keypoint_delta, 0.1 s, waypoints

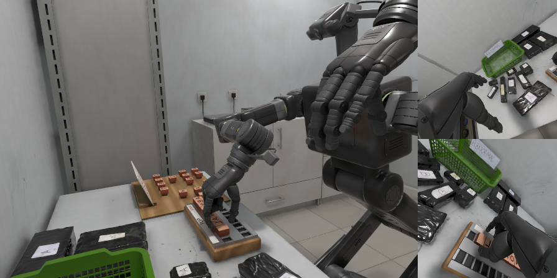R 14 341 617, 0 100 0, -93 0 -37, 24, tips 15 20 124, 15 74 125, 7 44 68, -10 40 60, -22 40 54. L 186 79 364, 0 100 0, 92 0 38, 96, tips 15 12 123, 21 -106 124, 4 -106 125, -13 -107 122, -28 -104 102. Base. Camera 415, -1 21 98, 100 5 0

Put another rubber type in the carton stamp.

R490490535496499497505499501t500499500i500499500m500500505r500500501l501499504 L500500500500500500500500500 B500500500
